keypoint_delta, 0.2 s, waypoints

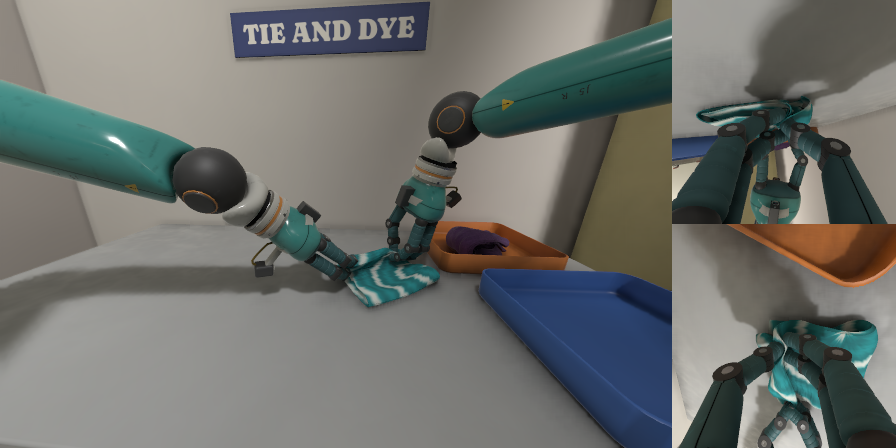R 118 177 396, -21 95 23, 37 30 -88, 0, tips 0 -9 147, 12 6 147, -12 6 148. L 17 176 348, 66 63 41, -38 -19 91, 0, tips 0 4 146, 12 -7 148, -12 1 145. Base. Head 6 17. Camera 208, 0 29 96, 100 0 0

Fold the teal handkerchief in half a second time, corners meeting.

R497499504506505489507503489t500516492i500489495m500486494 L500499503502503494502501493t500486493i500514494m500507497 B500500500
